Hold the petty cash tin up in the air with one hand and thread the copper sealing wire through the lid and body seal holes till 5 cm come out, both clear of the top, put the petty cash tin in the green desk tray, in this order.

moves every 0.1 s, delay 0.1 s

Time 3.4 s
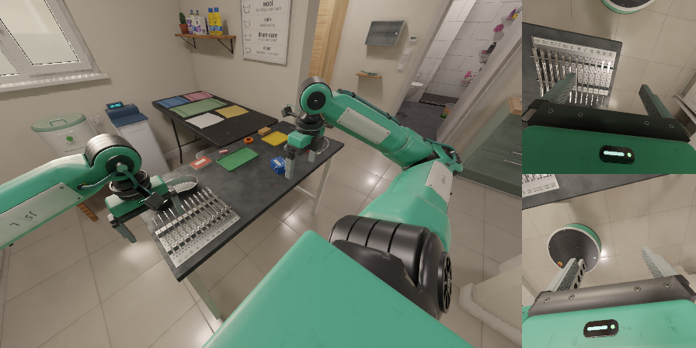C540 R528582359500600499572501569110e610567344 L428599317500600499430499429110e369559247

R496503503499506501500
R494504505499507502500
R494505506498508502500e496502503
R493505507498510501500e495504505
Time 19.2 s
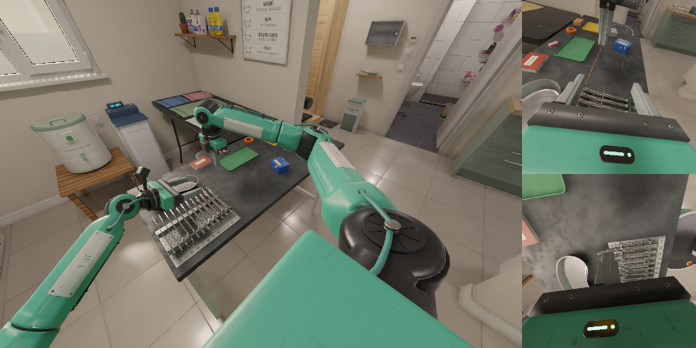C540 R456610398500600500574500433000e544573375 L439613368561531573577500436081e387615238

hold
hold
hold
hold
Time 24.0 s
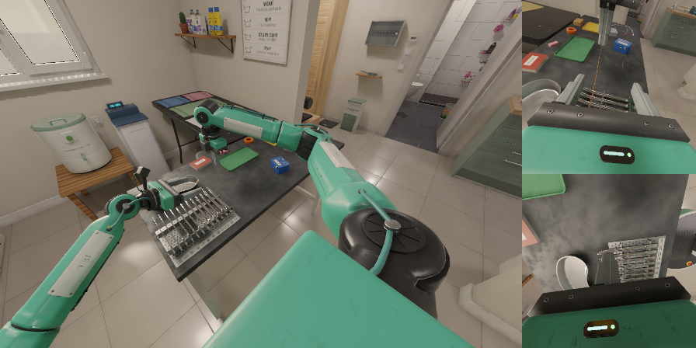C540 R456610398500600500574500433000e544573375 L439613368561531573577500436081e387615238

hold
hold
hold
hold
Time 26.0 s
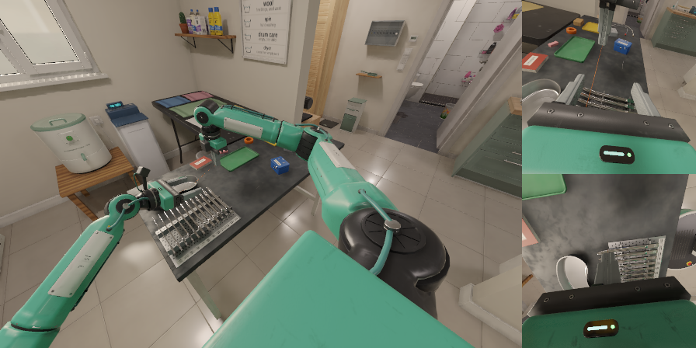C540 R456610398500600500574500433000e544573375 L439613368561531573577500436081e387615238

hold
hold
hold
hold
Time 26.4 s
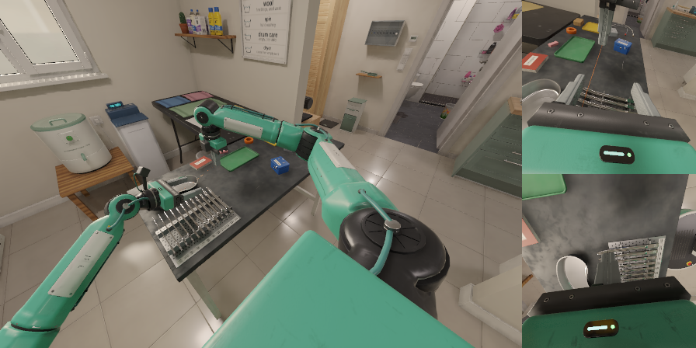C540 R456610398500600500574500433000e544573375 L439613368561531573577500436081e387615238

hold
hold
hold
hold
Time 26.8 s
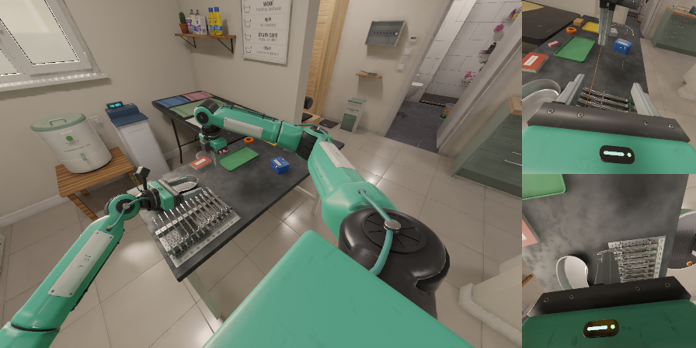C540 R456610398500600500574500433000e544573375 L439613368561531573577500436081e387615238

hold
hold
hold
hold
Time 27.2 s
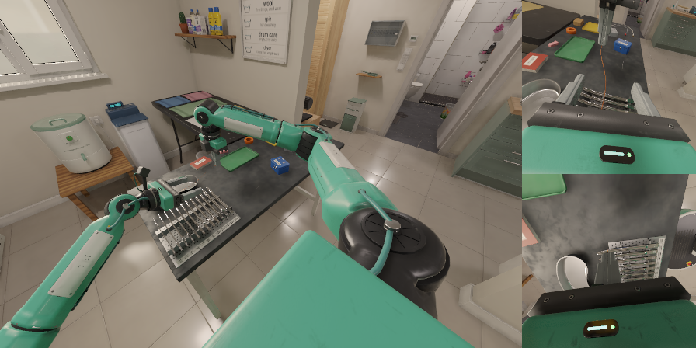C540 R456610398500600500574500433000e544573375 L439613368561531573577500436081e387615238

hold
hold
hold
hold
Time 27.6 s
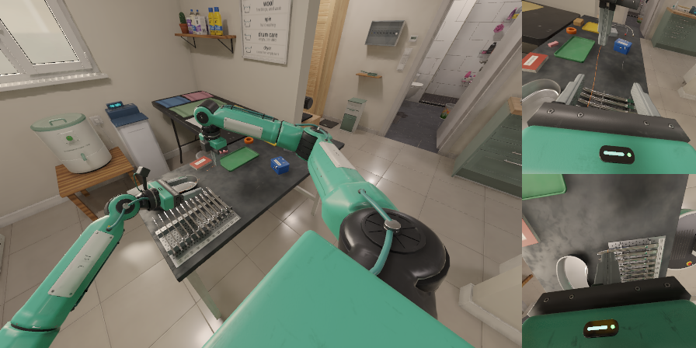C540 R456610398500600500574500433000e544573375 L439613368561531573577500436081e387615238

hold
hold
hold
hold
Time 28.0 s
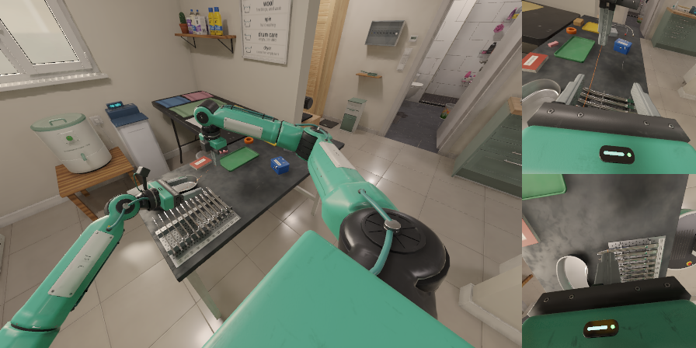C540 R456610398500600500574500433000e544573375 L439613368561531573577500436081e387615238

hold
hold
hold
hold
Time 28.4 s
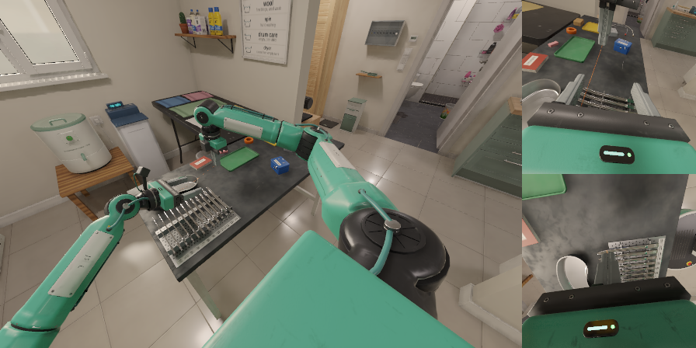C540 R456610398500600500574500433000e544573375 L439613368561531573577500436081e387615238

hold
hold
hold
hold
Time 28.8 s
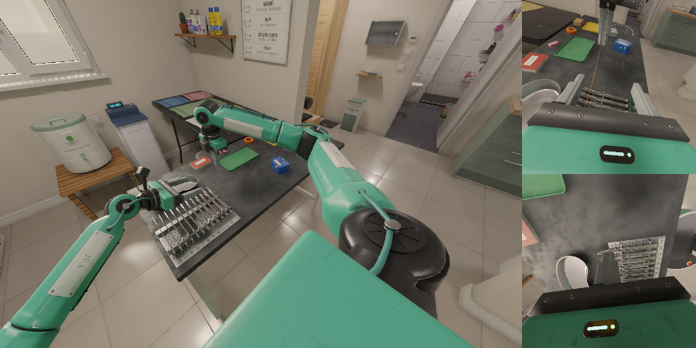C540 R456610398500600500574500433000e544573375 L439613368561531573577500436081e387615238

hold
hold
hold
hold
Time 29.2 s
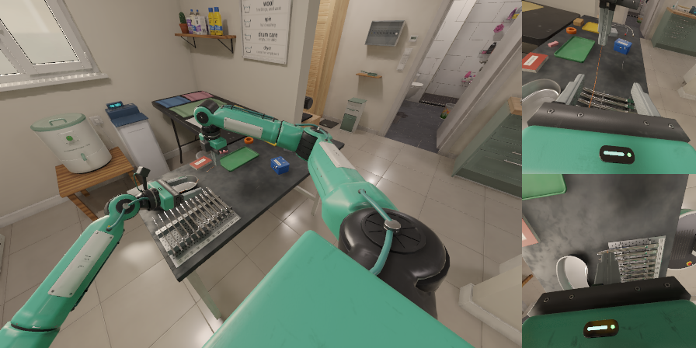C540 R456610398500600500574500433000e544573375 L439613368561531573577500436081e387615238

hold
hold
hold
hold
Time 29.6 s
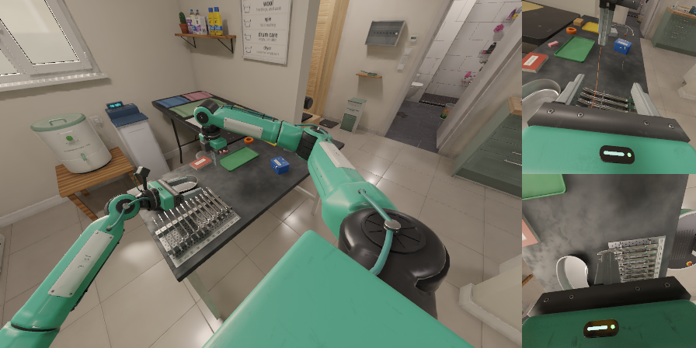C540 R456610398500600500574500433000e544573375 L439613368561531573577500436081e387615238

hold
hold
hold
L498499500501500500500
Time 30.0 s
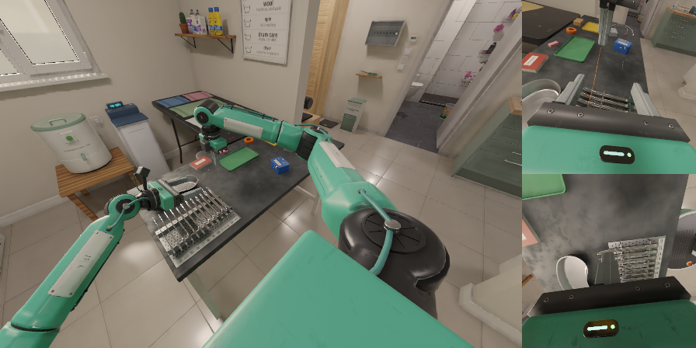C540 R456610398500600500574500433000e544573375 L439613368561531573577500436081e387615238

L496500502502500499500
L492501505503501497500
L489502508504501496488
L490504507505501496500
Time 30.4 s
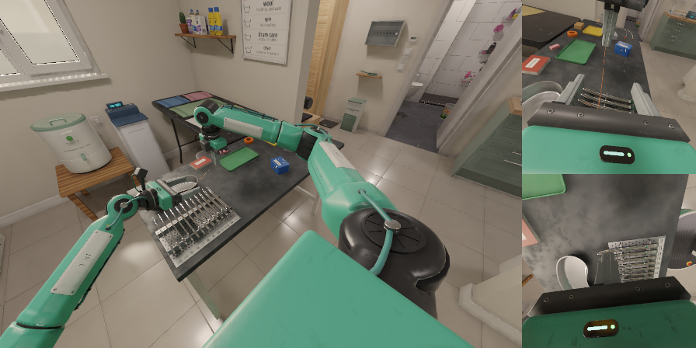C540 R456610398500600500574500433000e544573375 L436613370562526574577500436081e389617239

L493508504505502496475
L496512501505501496500
L499512499505501497495
L500509499503501498500
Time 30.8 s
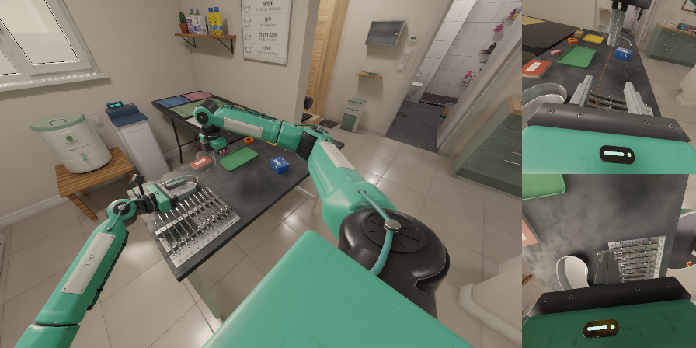C540 R456610398500600500574500433000e544573375 L434618372565517574575500434050e395622240

L500505499
L500501498501500499500
L500500498
hold
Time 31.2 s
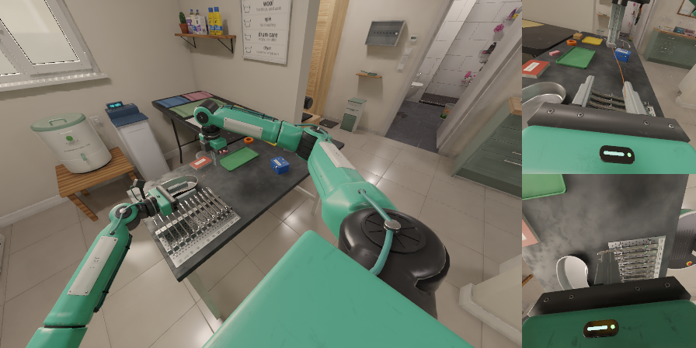C540 R456610398500600500574500433000e544573375 L434620372566514574574500433050e398625239

hold
hold
hold
L500498498
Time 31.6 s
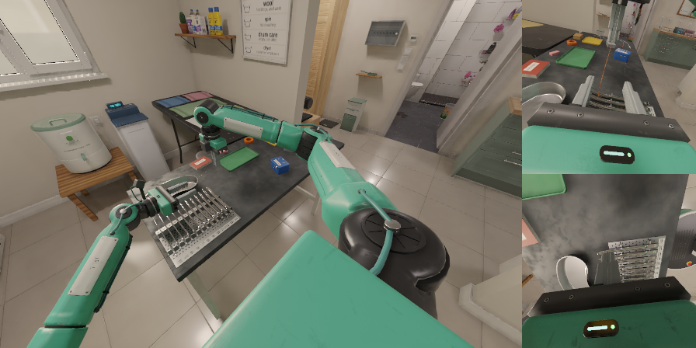C540 R456610398500600500574500433000e544573375 L434620372566514574575500433050e398625239

hold
hold
hold
hold
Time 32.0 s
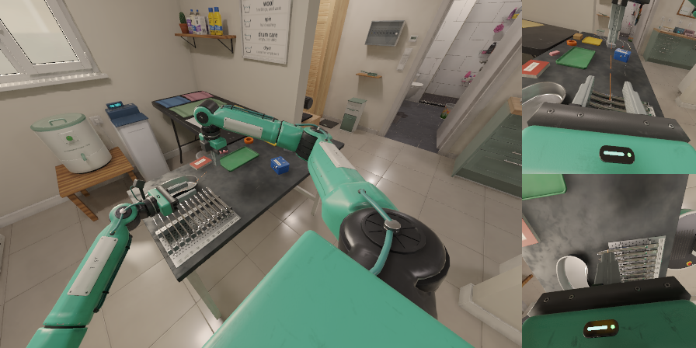C540 R456610398500600500574500433000e544573375 L434620372566514574575500433050e398625239

hold
hold
hold
hold
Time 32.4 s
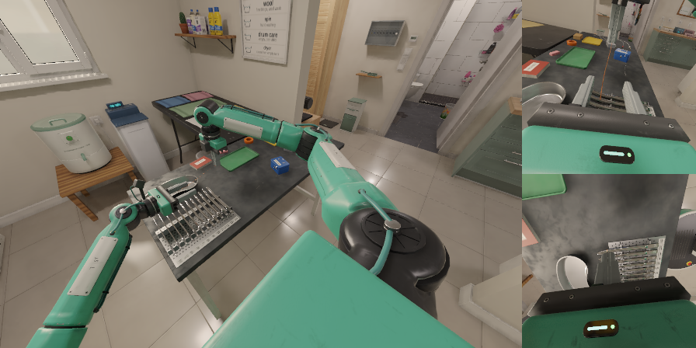C540 R456610398500600500574500433000e544573375 L434620372566514574575500433050e398625239

hold
hold
hold
hold
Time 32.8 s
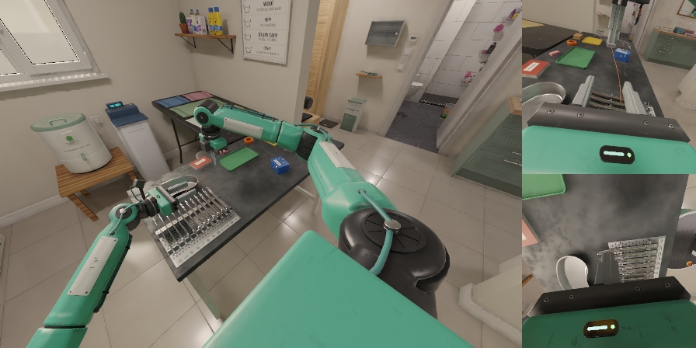C540 R456610398500600500574500433000e544573375 L434620372566514574575500433050e398625239

hold
hold
hold
hold
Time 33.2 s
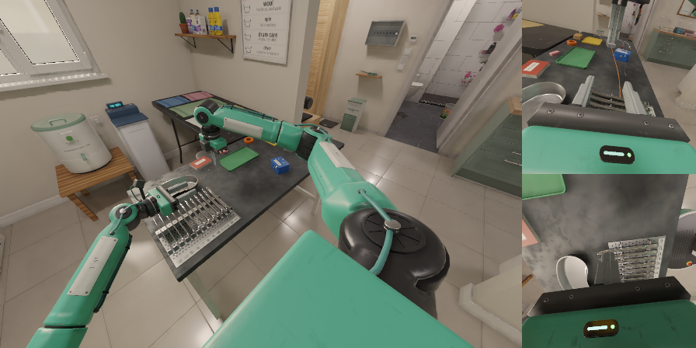C540 R456610398500600500574500433000e544573375 L434620372566514574575500433050e398625239

hold
hold
hold
hold
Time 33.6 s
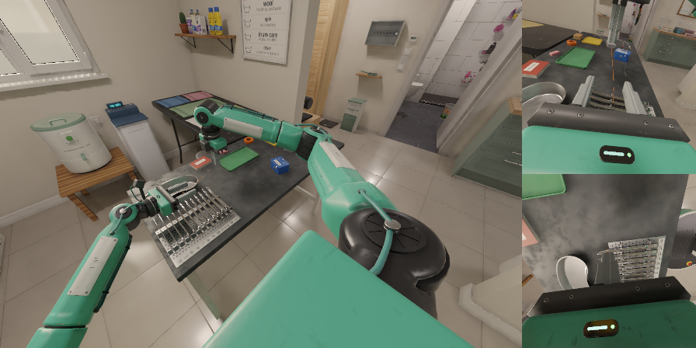C540 R456610398500600500574500433000e544573375 L434620372566514574575500433050e398625239

hold
hold
hold
hold
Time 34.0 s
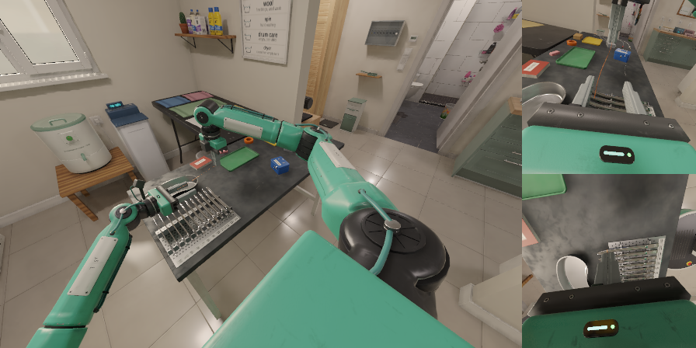C540 R456610398500600500574500433000e544573375 L434620372566514574575500433050e398625239

hold
hold
hold
hold
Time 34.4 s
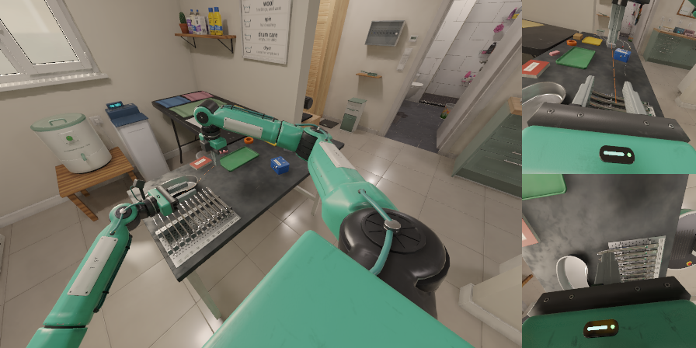C540 R456610398500600500574500433000e544573375 L434620372566514574575500433050e398625239

hold
hold
hold
hold
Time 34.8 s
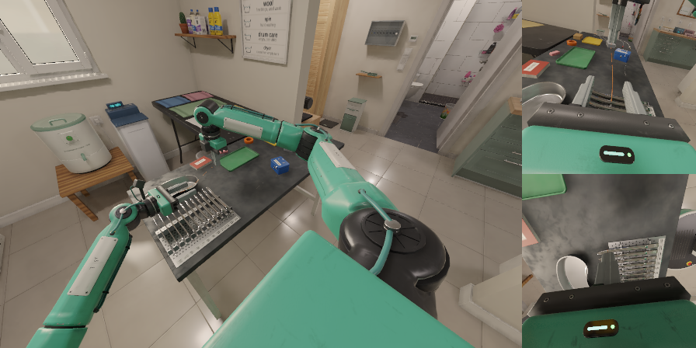C540 R456610398500600500574500433000e544573375 L434620372566514574575500433050e398625239

hold
hold
hold
hold
